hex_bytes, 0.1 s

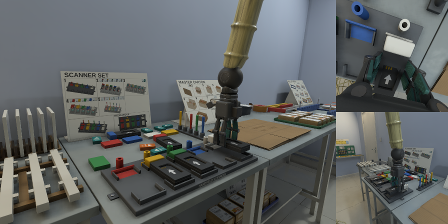R 224 237 714, 0 100 0, 79 0 61, 57. Base. Camera 297, 0 19 98, 100 -2 0

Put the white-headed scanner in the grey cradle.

7F57F8832800800800932800800800
